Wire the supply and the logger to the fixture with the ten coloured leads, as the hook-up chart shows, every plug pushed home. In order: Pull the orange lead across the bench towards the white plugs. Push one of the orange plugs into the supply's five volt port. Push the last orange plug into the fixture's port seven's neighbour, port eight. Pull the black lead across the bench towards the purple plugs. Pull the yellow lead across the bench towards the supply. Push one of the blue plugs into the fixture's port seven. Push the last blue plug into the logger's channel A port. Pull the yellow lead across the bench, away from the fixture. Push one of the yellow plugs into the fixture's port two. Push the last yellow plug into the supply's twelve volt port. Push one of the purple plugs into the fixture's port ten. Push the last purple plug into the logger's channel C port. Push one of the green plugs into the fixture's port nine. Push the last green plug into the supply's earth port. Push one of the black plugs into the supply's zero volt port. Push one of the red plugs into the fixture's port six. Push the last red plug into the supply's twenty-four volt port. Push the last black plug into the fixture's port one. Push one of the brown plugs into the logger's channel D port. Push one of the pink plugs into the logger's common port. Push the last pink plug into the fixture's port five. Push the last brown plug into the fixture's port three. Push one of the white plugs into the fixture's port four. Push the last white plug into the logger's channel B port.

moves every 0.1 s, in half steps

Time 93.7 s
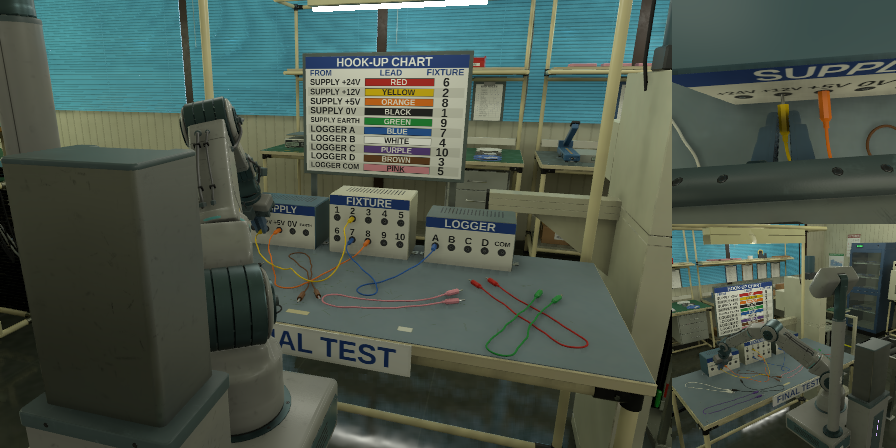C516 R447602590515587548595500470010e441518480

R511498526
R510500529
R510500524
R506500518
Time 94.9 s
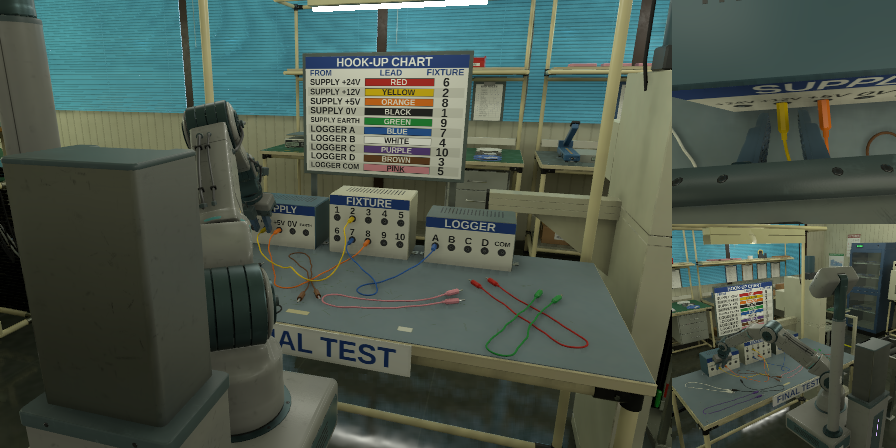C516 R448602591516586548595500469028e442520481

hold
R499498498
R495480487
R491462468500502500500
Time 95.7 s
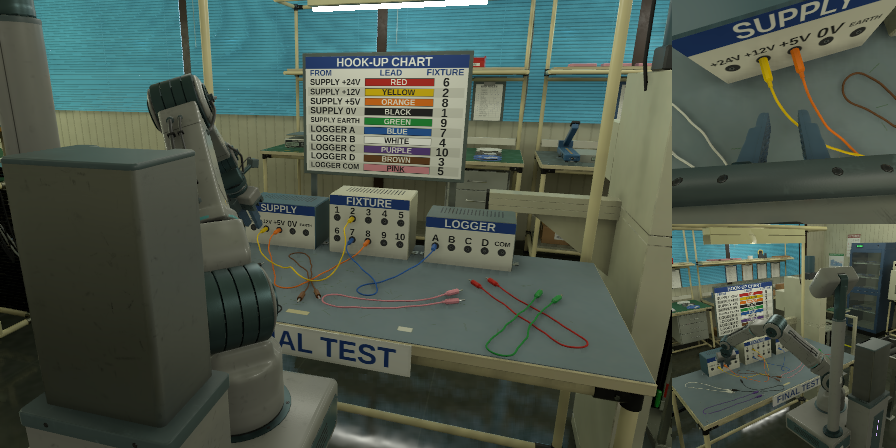C516 R444594572527586543584500446028e432508468

R487504387498570501500
R486506385499572498500
R485506384499572498500
R486508385497570499500
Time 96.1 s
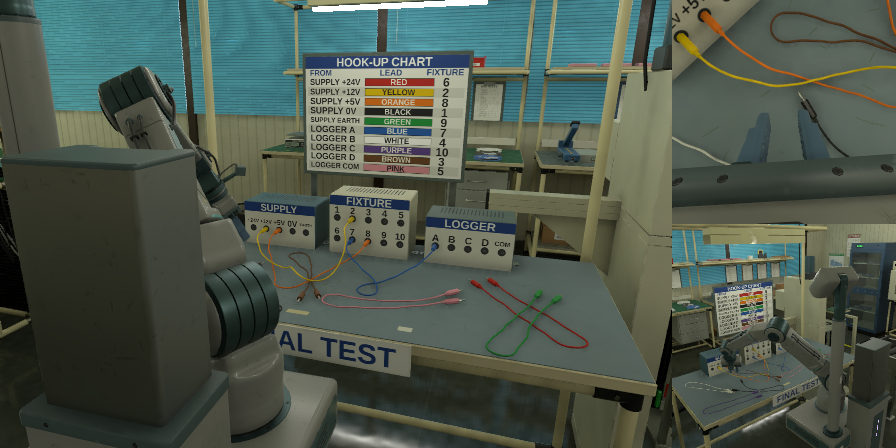C516 R441594549544587524548501412028e418506456

R486506385498570501500
R486506385499572498500
R485506386499572498500
R485508386497570499500
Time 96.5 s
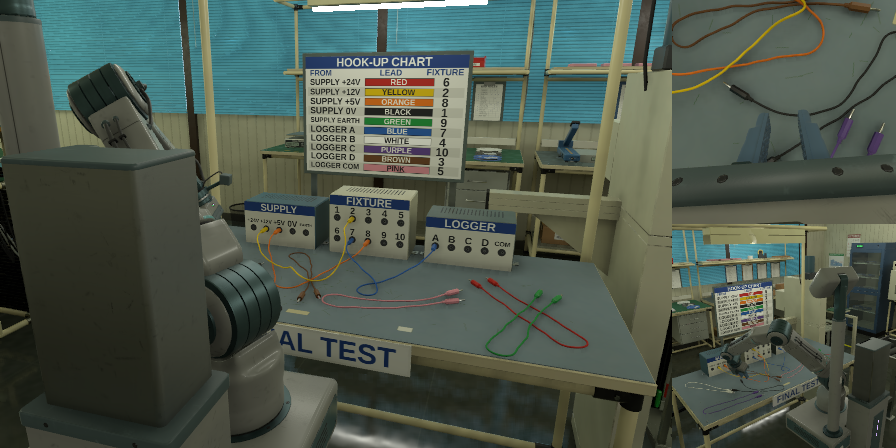C516 R438596526550587501500501400028e410506447

R486508385498570501500
R488510391498566501500
R490524420499550498500
R494534455499530498500
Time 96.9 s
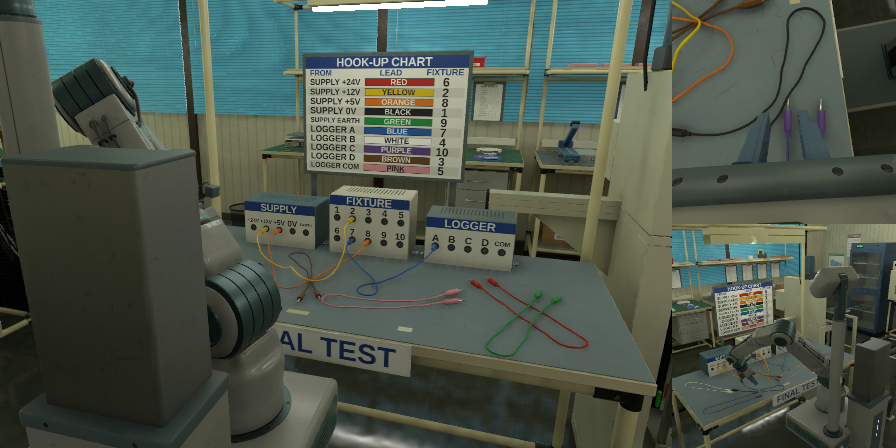C516 R435599507546587481462501408028e407504441

R496528481
R499512494498504501500
hold
hold
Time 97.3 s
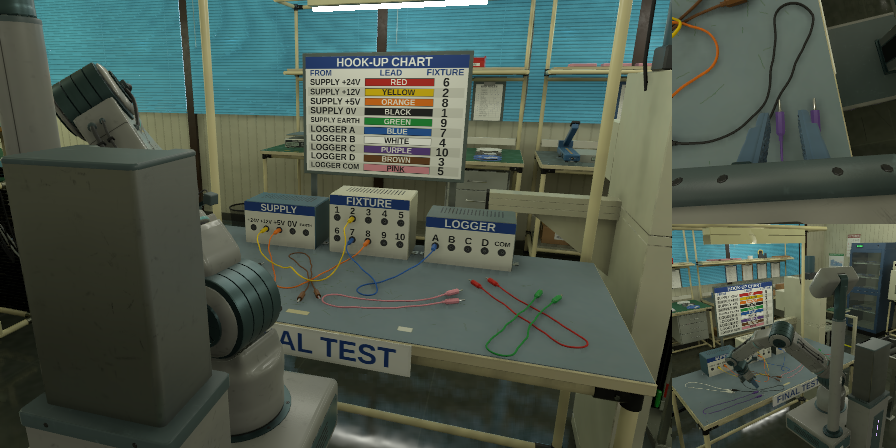C516 R435602505546587479458500409028e406506442

R487514510500502500496
R475528521501506502494
R472540523
R483544515500504500500
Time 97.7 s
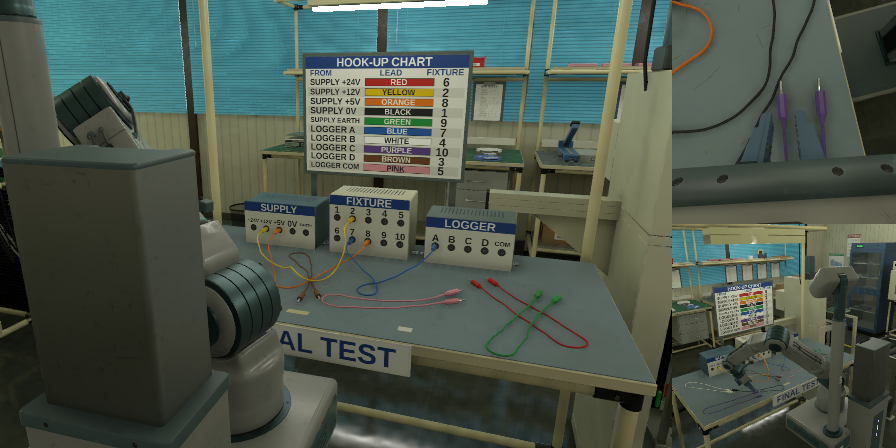C516 R431608509545587478456500410022e404510446

R498540504
R512530497
R523516489
R529504486
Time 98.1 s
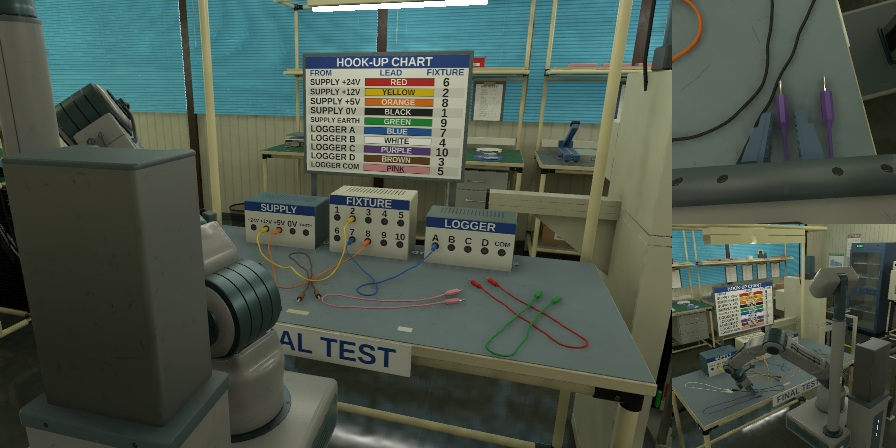C516 R433613508545587478455500411022e402513448

R520500491
hold
hold
R500500500500500500478
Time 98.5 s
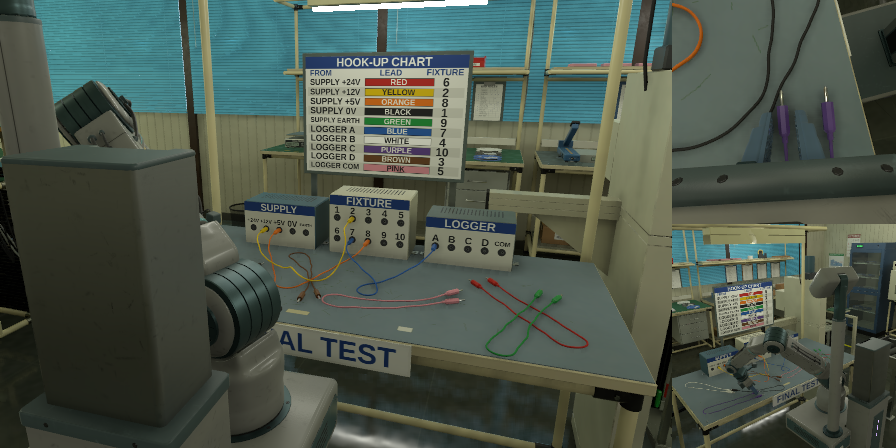C516 R435613507545587478455500411022e403512448

hold
hold
hold
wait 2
R482498508
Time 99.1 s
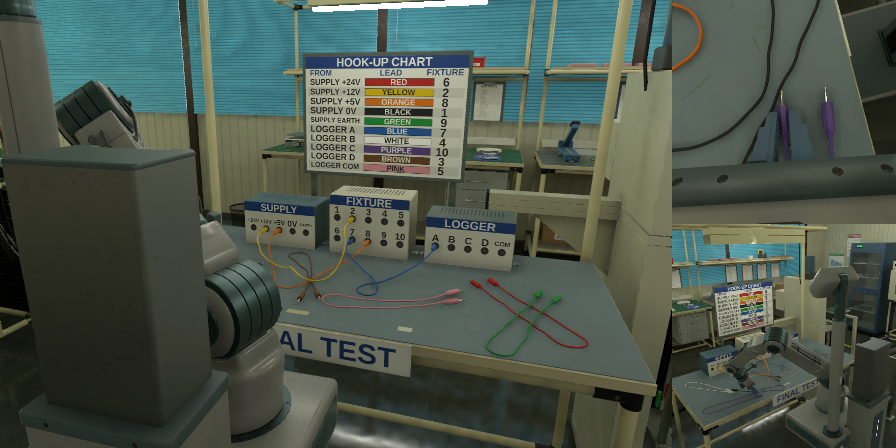C516 R435613507544587478455500411010e403512448

R462494518
R450484525
R451470524
R469436518500498500500
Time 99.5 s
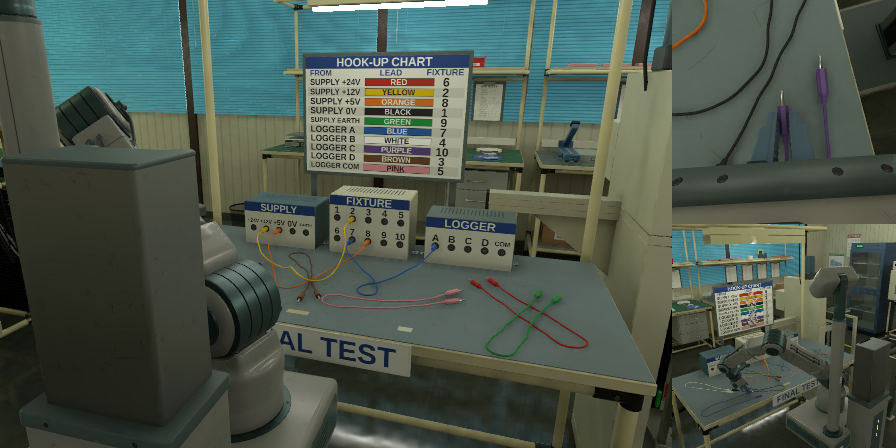C516 R425608512545587478455500411010e401514449

R492410514500494500500
R541416522501480502500
R585448534500462500500
R616478541500452500500
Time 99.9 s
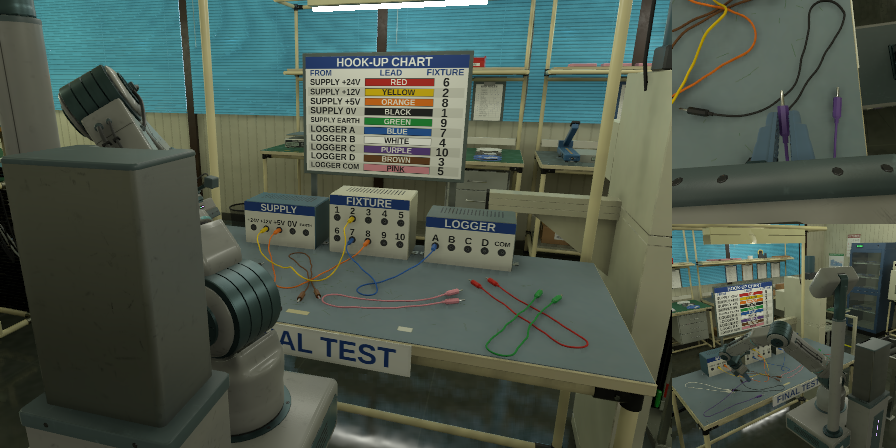C516 R436594517548587486473500404010e408507446

R625494543500448500500
R629502543500446500500
R629504543502444499500
R627504544502446499500
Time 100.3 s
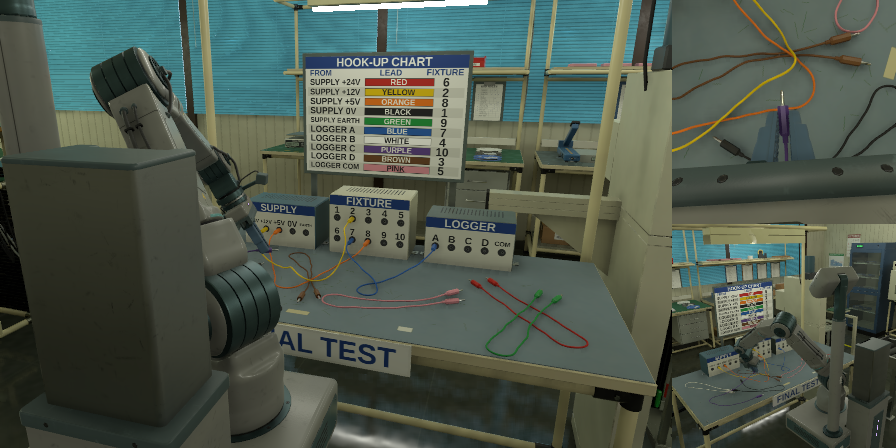C516 R462595526549587505511500401010e419500448

R627502544502446499500
R630502545500446500500
R629502543500446500500
R626504542502446499500
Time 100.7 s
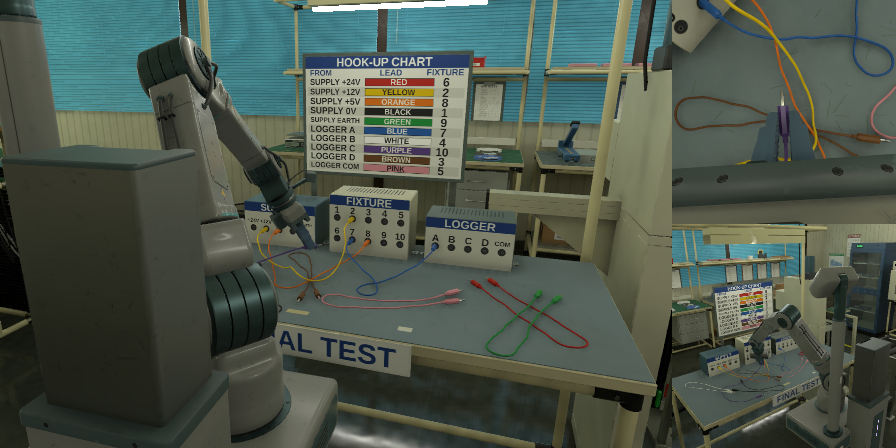C516 R488595535544587523547500412010e436495452

R624504541502448499500
R624502541500448500500e611494523
R622502542501448502500e615502523
R621504541500448500500e621510522
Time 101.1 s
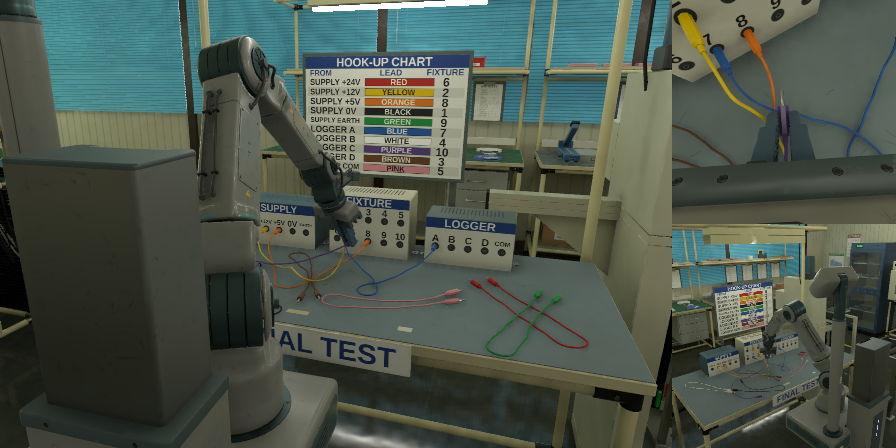C516 R513596543532587537576500435010e458494458

R623504540500450500500e628518518
R623506540500450500500e634528515
R616514541503450501500e637540513
R585528534503462501500e611542512
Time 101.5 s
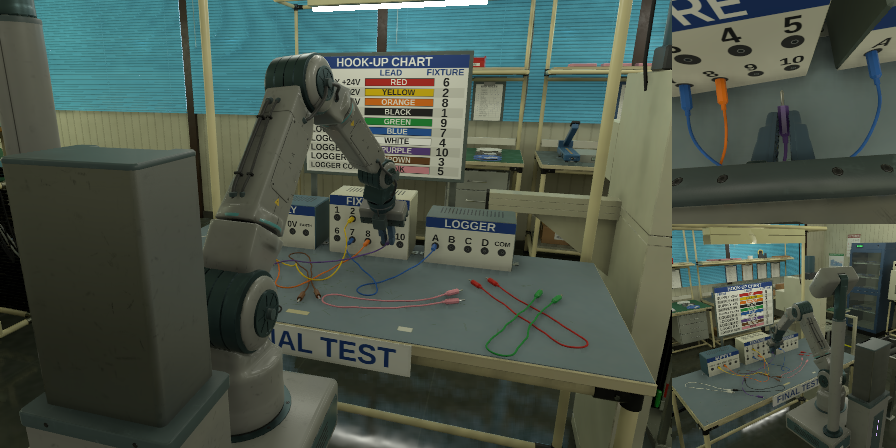C516 R538598551518587546593500464010e485499461

R546544524
R512538512500494500500
R499520505
R500504500
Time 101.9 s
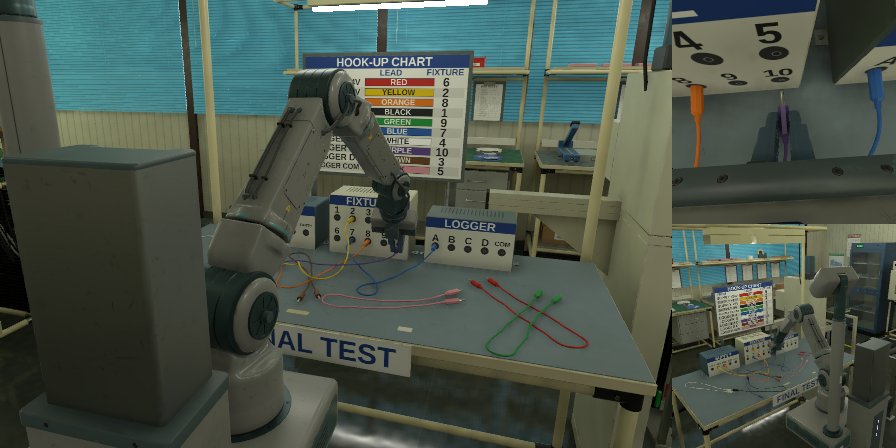C516 R541604553515587547595500469010e494505464

hold
hold
R500500504
R503500510
R506500515
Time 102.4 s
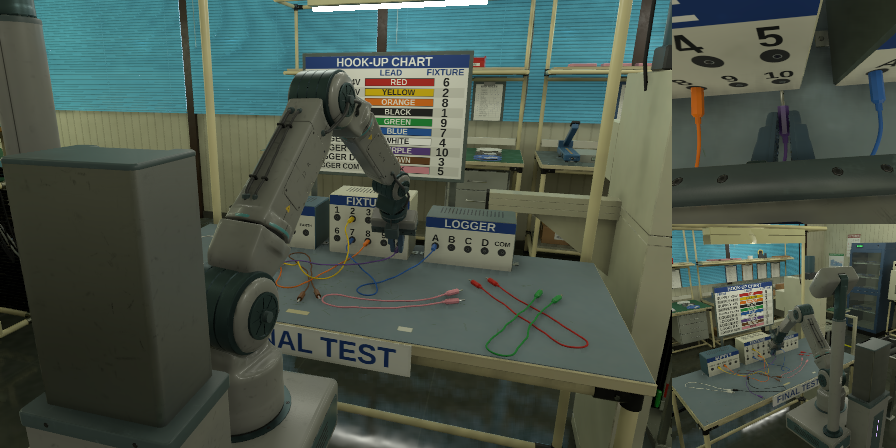C516 R541604554515587547595500469010e494505464

R507500519
R506500522
R508500525
R508502530
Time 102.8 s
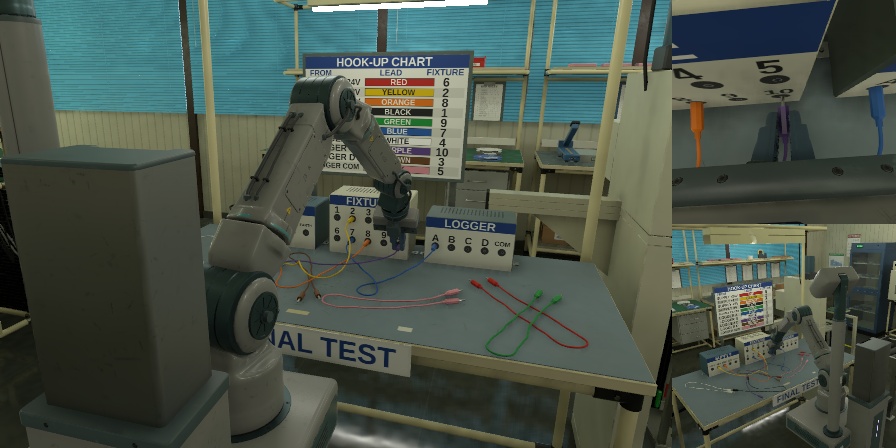C516 R543604558515587547595500469010e494508467

R507502528
R508502525
hold
R503502510
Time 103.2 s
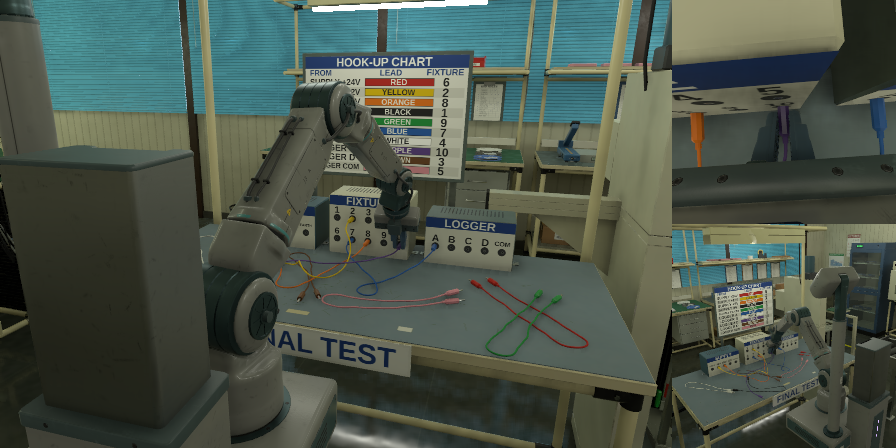C516 R544604560515588546595500469010e494510469

R499502498
R498502497
R498500497
R498500497
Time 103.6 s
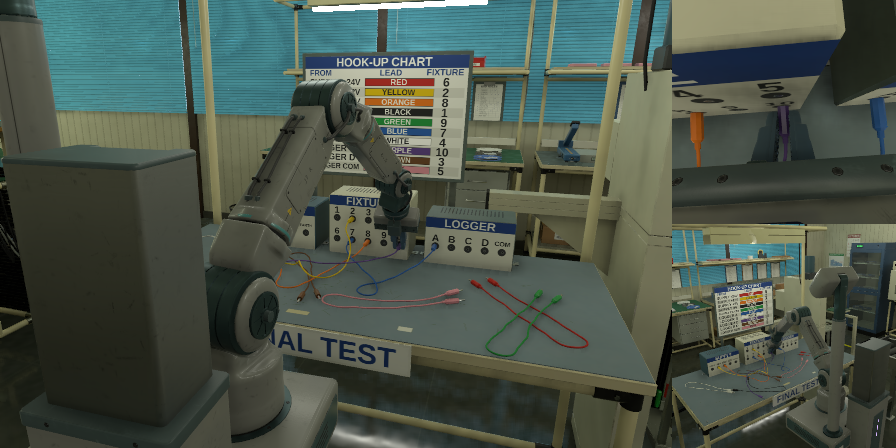C516 R544604560516587547595500469010e494509468

hold
R498500497500500500518
hold
hold
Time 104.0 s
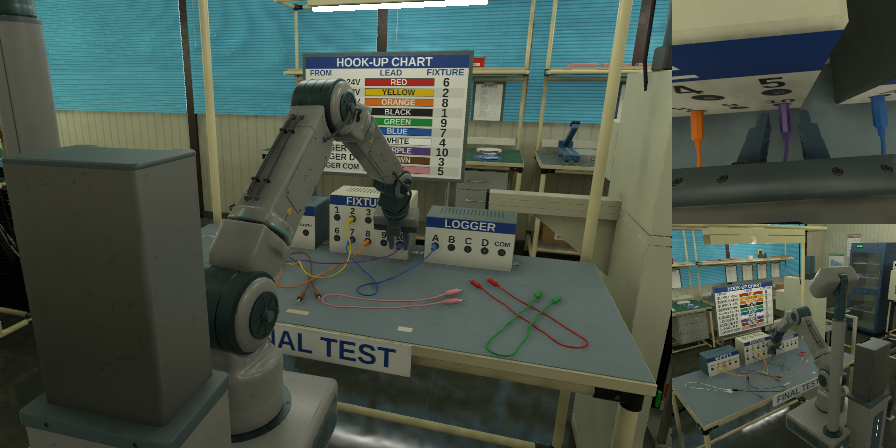C516 R543604560516587547595500469028e494509468

hold
hold
R496484489
R489464474500498500500
R470454457500482500500
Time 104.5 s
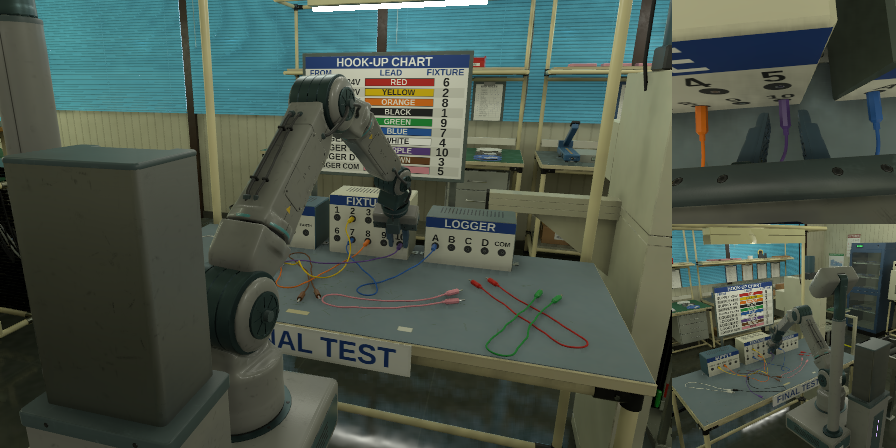C516 R542601557516587547595500469028e493506465

R448460447500462500500
R433474444500444500500
R421488449500434500500
R418500455500428500500
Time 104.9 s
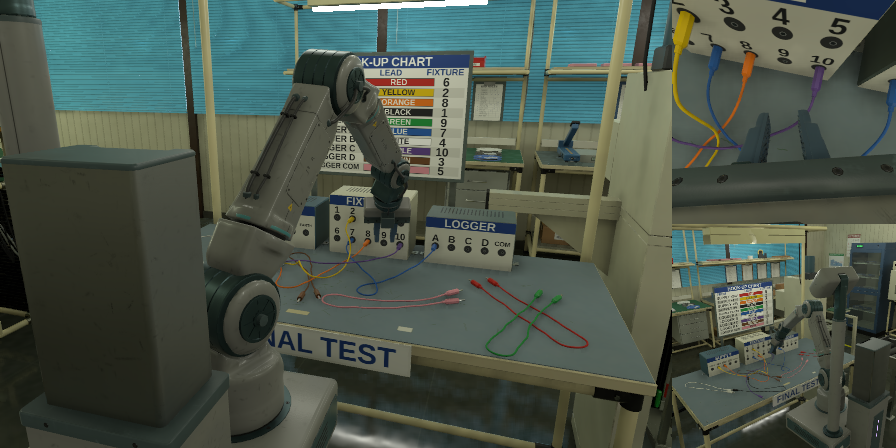C516 R530595547499587550600499503028e498497451

R417502456498426501500
R416500454499426503500
R416500454501428502500
R418502455501428502500
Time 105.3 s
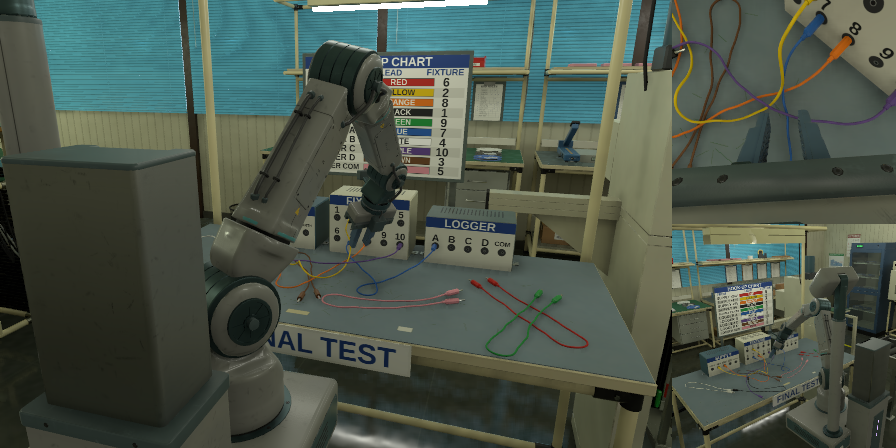C516 R512595537474587543585500552028e504496443

R417502456500426500500
R417502456498426501500
R417502453498428501500e500504507
R418502455500428500500
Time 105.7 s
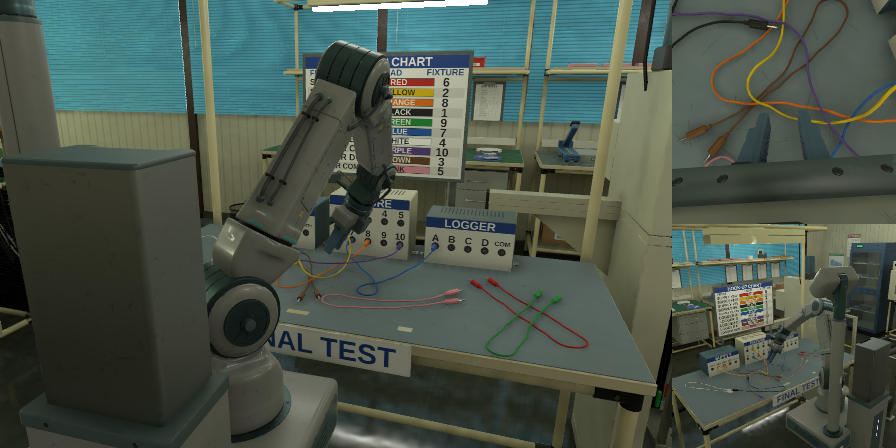C516 R496596528456587524548500588028e505497443

R417502456500428500500
R417502456500428500500
R417502453498428501500
R416500454500428500500
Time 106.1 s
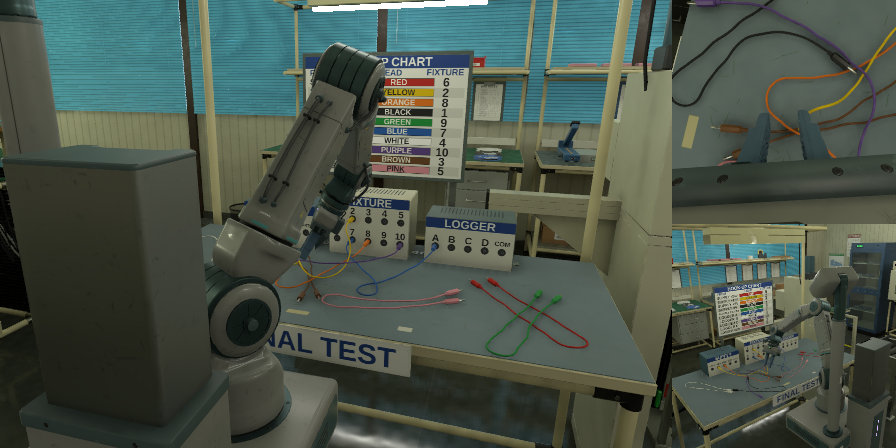C516 R478596519450587499498500600028e504498446

R418500455500428500500
R418500455500428500500
R417502456498428501500
R416502454500428500500
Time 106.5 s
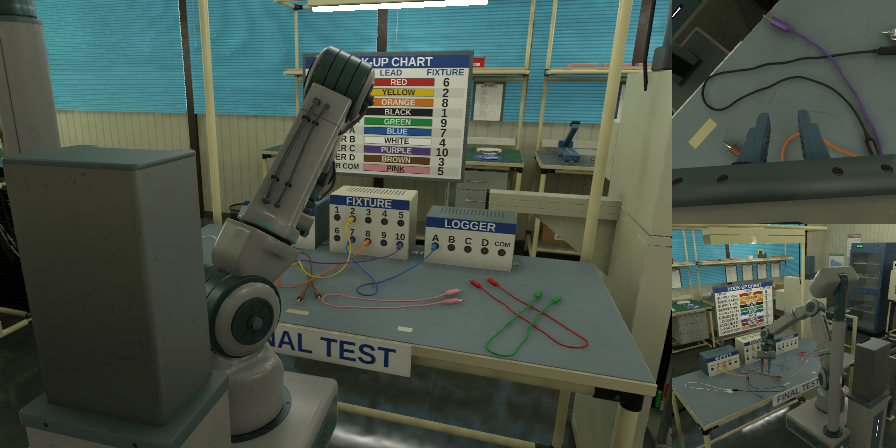C516 R461596510457587474449500586028e500499452

R416500454500428500500
R417500453500428500500
R418502455500428500500
R418502455500428500500
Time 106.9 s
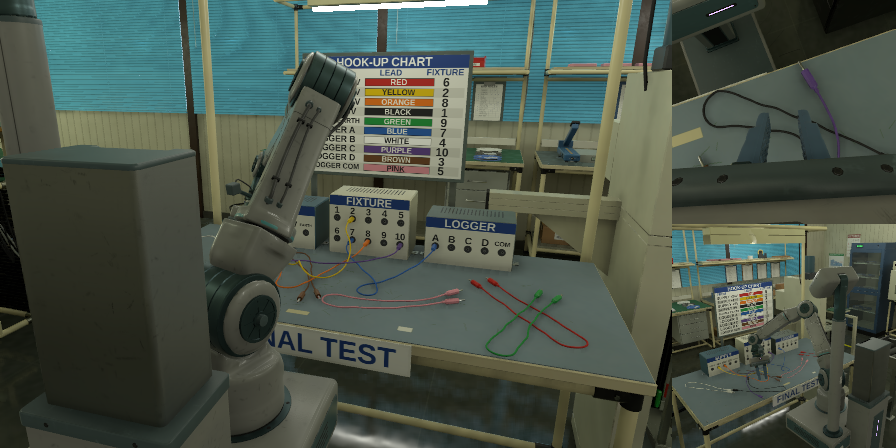C516 R444597501476587457413500549028e493501459

R417502453500430500500
R432514463500444500500
R455532475500462500500
R479530487500480500500
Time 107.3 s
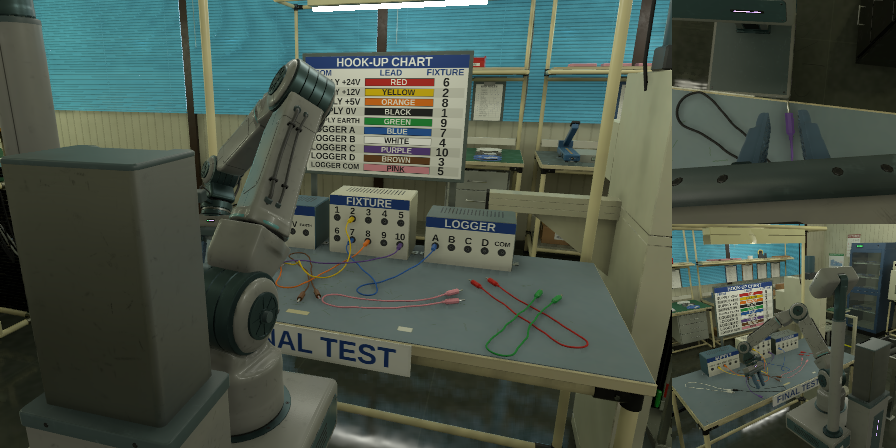C516 R431600493495587450401500510028e484504467

R493516495
hold
hold
R502524508500506500500
